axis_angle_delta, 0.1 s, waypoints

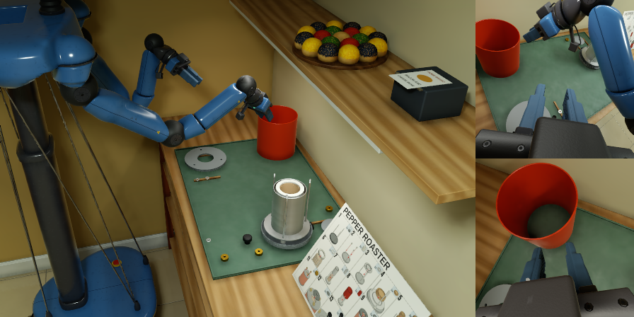R 758 -54 241, 49 34 -80, 56 -83 -1, 32. L 502 53 374, 61 -58 -55, -62 -78 13, 28. Base. Camera 157 -1654 1156, 24 80 -55, 96 -28 1

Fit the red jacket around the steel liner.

right position: 0.8 7.6 -0.2; rotation: 0.00 -0.05 1.00 5.3
left position: 0.1 0.0 0.0; rotation: 0.78 0.50 -0.38 0.7
base: 0.0 0.0 0.0
